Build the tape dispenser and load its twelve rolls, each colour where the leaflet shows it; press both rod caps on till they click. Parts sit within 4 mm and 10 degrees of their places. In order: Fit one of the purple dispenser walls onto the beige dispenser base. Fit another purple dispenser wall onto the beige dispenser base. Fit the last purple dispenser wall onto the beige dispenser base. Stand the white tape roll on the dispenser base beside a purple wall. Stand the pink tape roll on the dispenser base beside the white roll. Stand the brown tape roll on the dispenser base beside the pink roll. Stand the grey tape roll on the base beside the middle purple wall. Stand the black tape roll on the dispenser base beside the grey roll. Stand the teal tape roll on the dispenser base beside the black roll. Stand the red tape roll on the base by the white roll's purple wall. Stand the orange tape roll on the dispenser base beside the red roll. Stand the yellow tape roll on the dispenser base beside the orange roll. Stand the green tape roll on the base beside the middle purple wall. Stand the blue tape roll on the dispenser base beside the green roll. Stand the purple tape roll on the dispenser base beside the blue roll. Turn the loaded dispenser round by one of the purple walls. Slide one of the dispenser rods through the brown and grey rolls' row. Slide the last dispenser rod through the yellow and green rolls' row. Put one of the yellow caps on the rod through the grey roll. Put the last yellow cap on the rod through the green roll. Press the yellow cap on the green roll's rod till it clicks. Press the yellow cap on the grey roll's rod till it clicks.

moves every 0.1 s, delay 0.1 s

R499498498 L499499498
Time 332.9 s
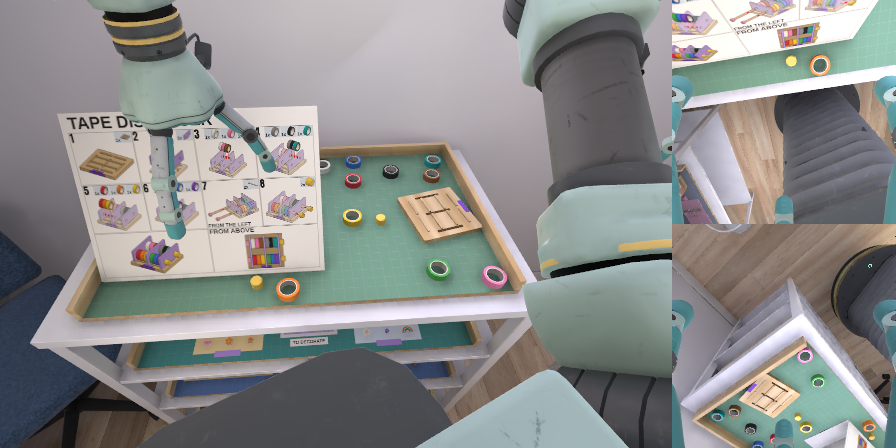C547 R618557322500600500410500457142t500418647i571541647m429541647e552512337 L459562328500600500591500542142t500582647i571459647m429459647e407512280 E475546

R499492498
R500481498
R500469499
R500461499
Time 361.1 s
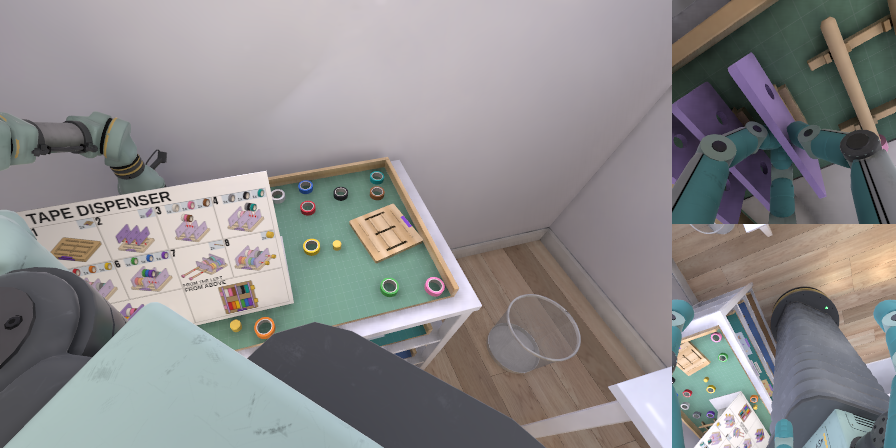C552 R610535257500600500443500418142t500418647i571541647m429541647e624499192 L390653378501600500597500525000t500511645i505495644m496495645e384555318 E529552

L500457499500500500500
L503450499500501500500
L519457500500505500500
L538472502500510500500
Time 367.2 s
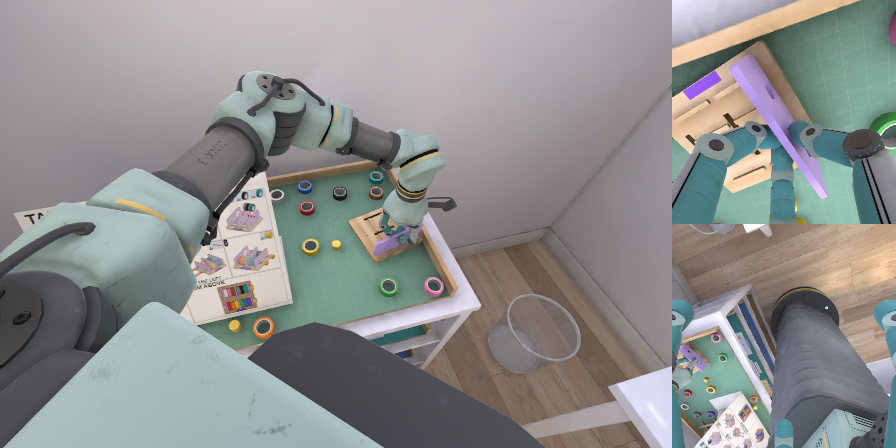C552 R610535257500600500443500418142t500418647i571541647m429541647e623500191 L537654362499600502545502411013t500517646i511493645m489493645e474564349 E529552

Lt500505500m493497501
Lt500501499
Lt500499500m499499500
hold
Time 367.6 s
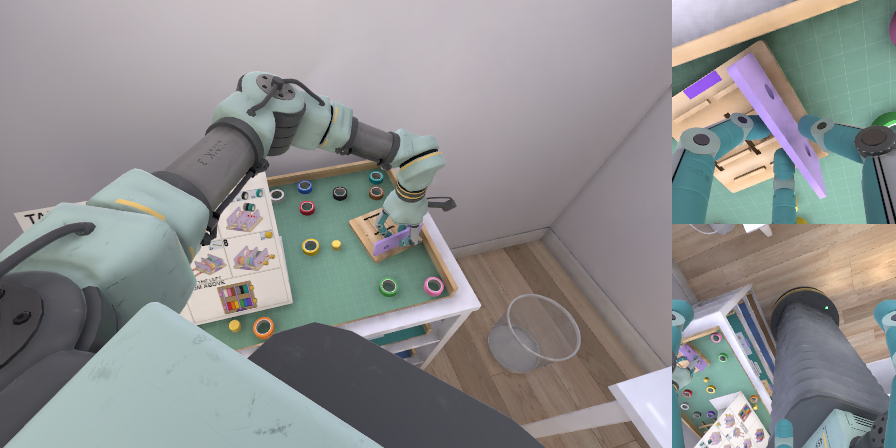C552 R610535257500600500443500418142t500418647i571541647m429541647e623500191 L536654362499600502545502411025t500521647i517490647m483490646e474564349 E529552

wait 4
L499485499
L496473500500499499500
L483469504500496499500
L466477507500492500500
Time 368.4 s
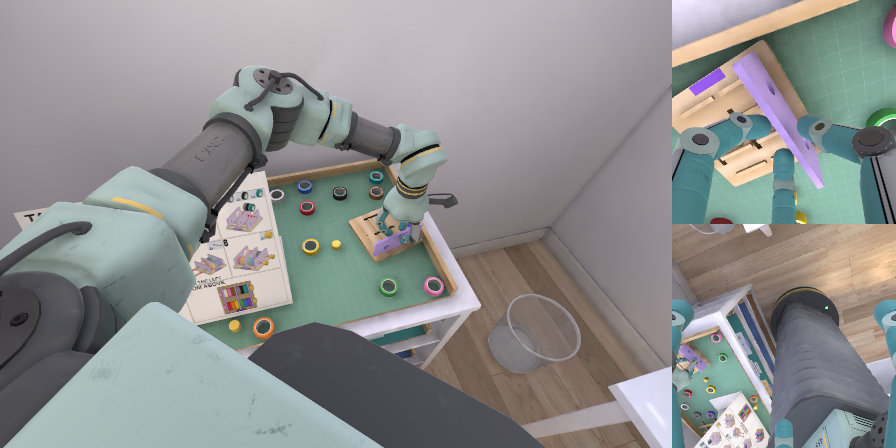C552 R610535257500600500443500418142t500418647i571541647m429541647e623499191 L536648362500600502545502411024t500520647i518490647m483490646e471559350 E529552

L451486511500488500500
L443493514500486500500
L439497516500485499500
L438498516499485500500
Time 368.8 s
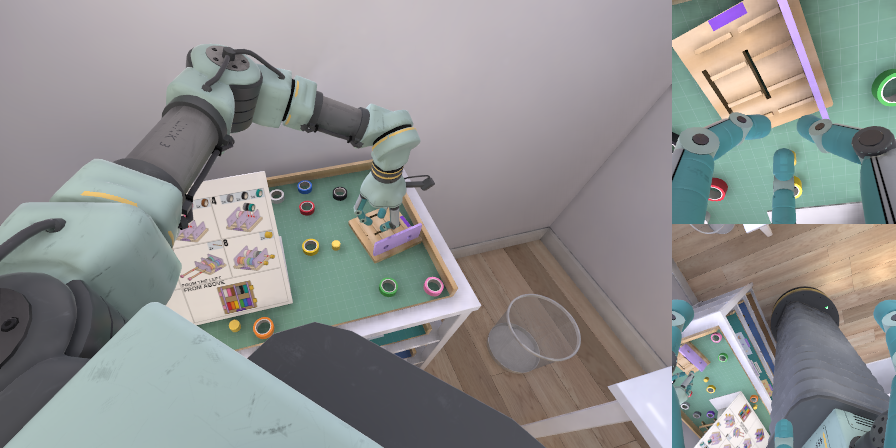C552 R610535257500600500443500418142t500418647i571541647m429541647e623500191 L518643367500600502558502419024t500520647i518490647m483490646e452556352 E529552

L438498515499485500500
L439498515500485500500
L439498515500485500500
L439498515500485500500
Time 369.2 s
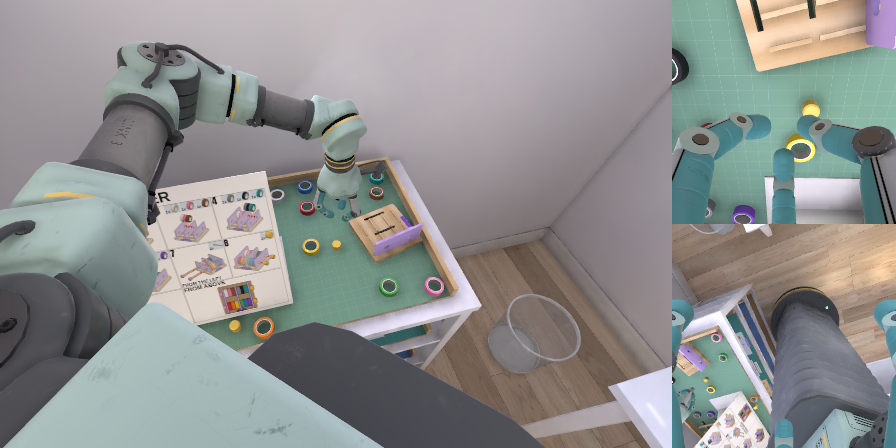C552 R610535257500600500443500418142t500418647i571541647m429541647e623500191 L496643373500600502573501432024t500520647i518490647m483490646e433555349 E529552

L438498515500485500500
L439498515500485500500
L439497514500485500500
L439497513500485500500
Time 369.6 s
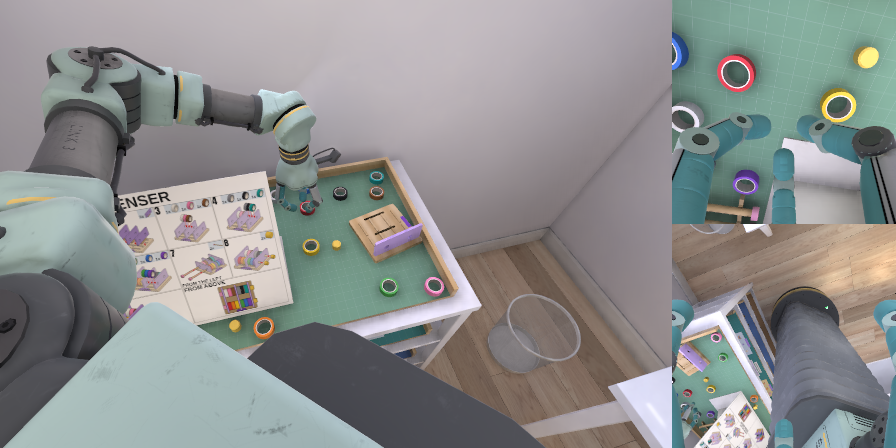C552 R610535257500600500443500418142t500418647i571541647m429541647e623500191 L470643380500600502586501449024t500520647i518490647m483490646e416554344 E529552

L438497508500485500500
L438498503500485500500
L438498497500485500500
L438498493500485500500
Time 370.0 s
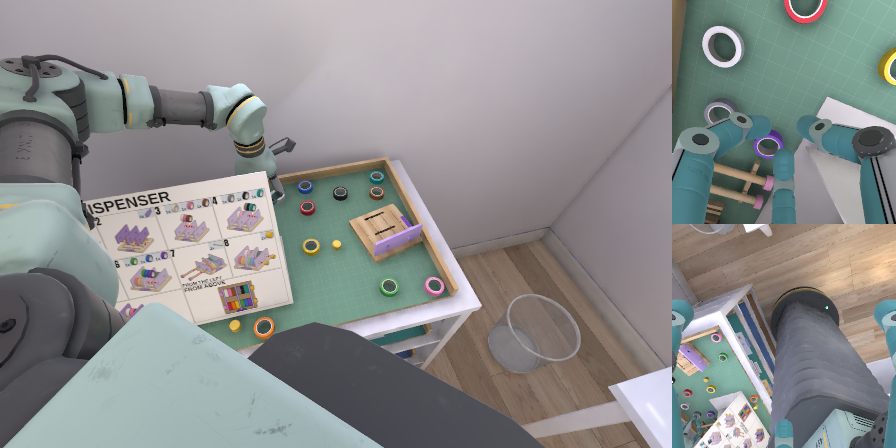C552 R610535257500600500443500418142t500418647i571541647m429541647e623500191 L450642382500600501594500465024t500520647i518490647m483490646e402554335 E529552

L438497491499485500500
L438497491499485500500
L438497492500485500500
L438498492500485500500
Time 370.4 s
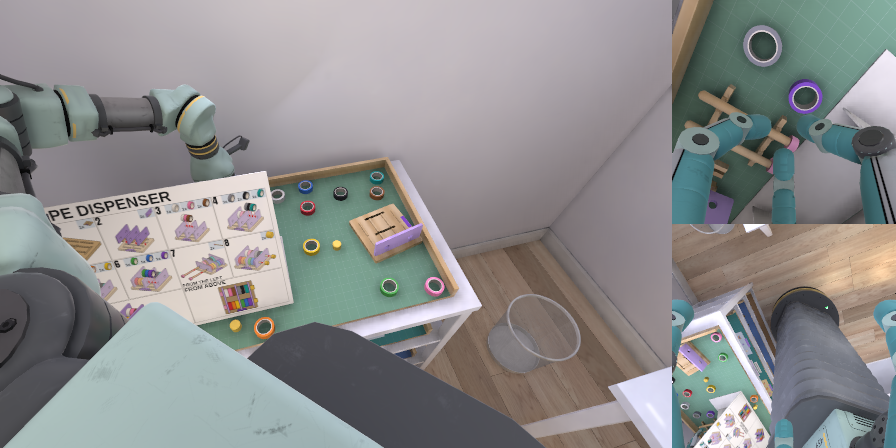C552 R610535257500600500443500418142t500418647i571541647m429541647e624500192 L427642380500600500599500484024t500520647i518490647m483490646e389554324 E529552

L438498492500485500500
L438498492500485500500
L438497492500485500500
L439497492500485500500
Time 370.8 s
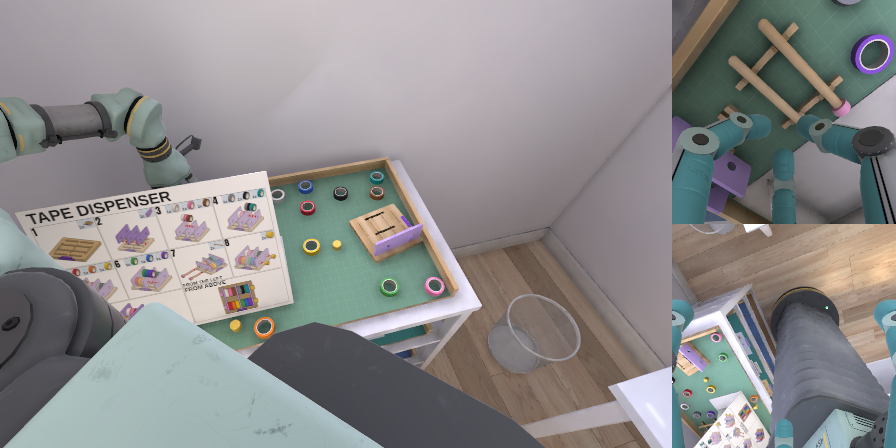C552 R610535257500600500443500418142t500418647i571541647m429541647e624499192 L404642377501600501600499503024t500520647i518490647m483490646e381554315 E529552

L440498492500486500500
L444500493500487500500
L458507494500490501500
L475514496500494501500
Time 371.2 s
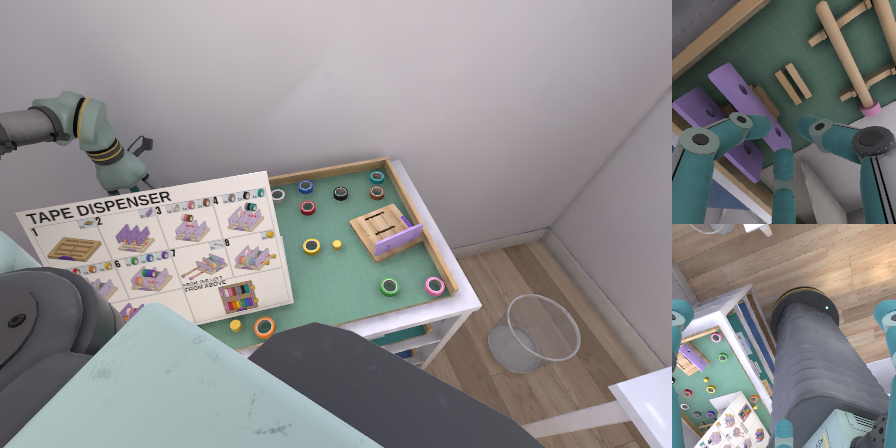C552 R610535257500600500443500418142t500418647i571541647m429541647e624500192 L382642375501600500598499522024t500520647i518490647m483490646e378554310 E529552

L490513498
hold
hold
hold
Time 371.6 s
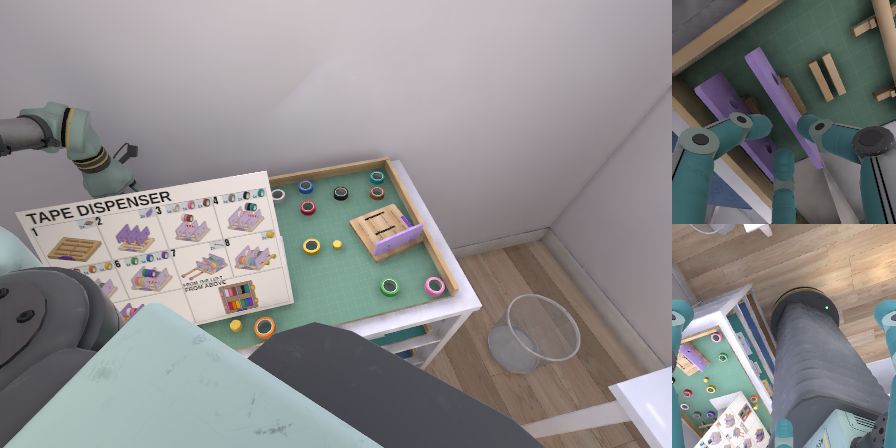C552 R610535257500600500443500418142t500418647i571541647m429541647e624499192 L377646374500600500597500525024t500520647i518490647m483490646e379554311 E529552

hold
hold
hold
L503498498
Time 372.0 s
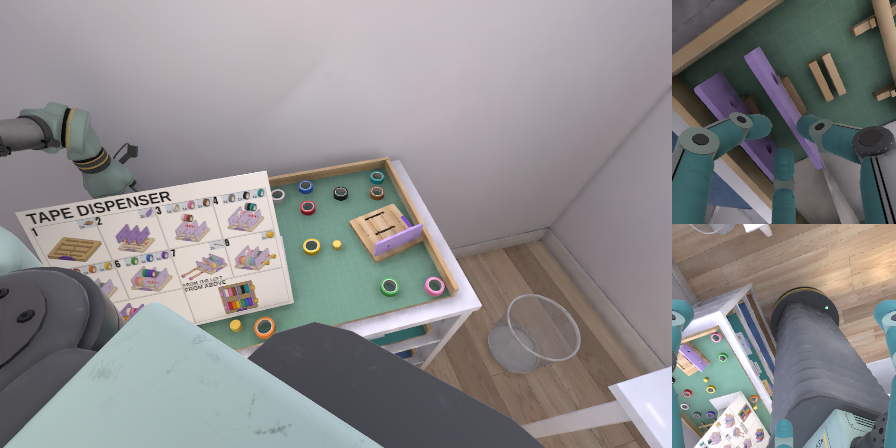C552 R610535257500600500443500418142t500418647i571541647m429541647e624500192 L377646374500600500597500525024t500520647i518490647m483490646e379554311 E529552

hold
hold
hold
L501506499
